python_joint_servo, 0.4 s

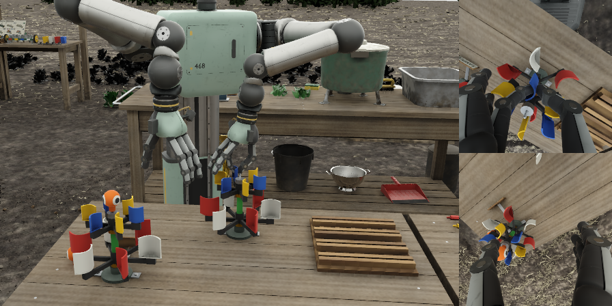R joints 120 41 -126 97 -73 20 107, 554 -290 1134, -1 0 -100, 82 57 -1, 123, tips 0 -72 146, 23 76 146, 0 69 148, -23 75 146. L joints 97 15 -107 123 -64 -5 104, 356 -18 1029, -2 -17 -99, 3 99 -17, 0, tips 0 9 144, 23 -79 145, 0 -6 146, -23 -80 144. Torso joints 873. Base. Camera 1661 -599 1550, -87 37 -31, 39 92 1
right.servo_j([2.095, 0.721, -2.196, 1.696, -1.272, 0.354, 1.875])
right.gripper.move(0.123)
right.move_thumb(0.000, -0.072, 0.146)
right.move_index(0.023, 0.076, 0.146)
right.move_middle(0.000, 0.069, 0.148)
right.move_ring(-0.023, 0.075, 0.146)
left.servo_j([1.687, 0.270, -1.876, 2.147, -1.113, -0.085, 1.807])
left.gripper.move(0.000)
left.move_thumb(0.000, 0.009, 0.144)
left.move_index(0.023, -0.079, 0.145)
left.move_middle(0.000, -0.006, 0.146)
left.move_ring(-0.023, -0.080, 0.144)
torso.move(0.873)
base.move(0.000, 0.000, 0.000)

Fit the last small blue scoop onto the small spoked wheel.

right.gripper.move(0.126)
right.move_thumb(0.000, -0.076, 0.145)
right.move_index(0.023, 0.074, 0.147)
right.move_middle(0.000, 0.074, 0.147)
left.servo_j([1.684, 0.263, -1.871, 2.148, -1.119, -0.091, 1.846])
left.move_thumb(0.000, -0.004, 0.137)
left.move_middle(0.000, 0.017, 0.133)
